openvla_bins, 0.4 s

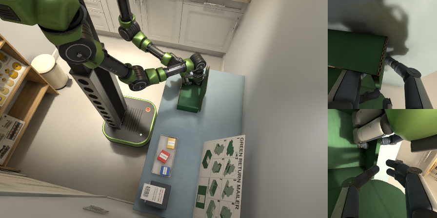R 220 -214 1317, 13 -13 98, -12 -99 -12, 14, tips 0 -15 144, 12 16 147, -12 16 147. L 174 -189 1380, 40 58 71, 27 -81 52, 7, tips 0 14 145, 12 -11 146, -12 -10 145. Base. Camera 2105, 1 -41 -91

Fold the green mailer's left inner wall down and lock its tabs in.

127 117 94 126 129 132 117 128 128 127 128 135 128 128 135 128 129 128 129 128 128 128 53 128 135 128 128 118 128 128 119 129 128 128 128
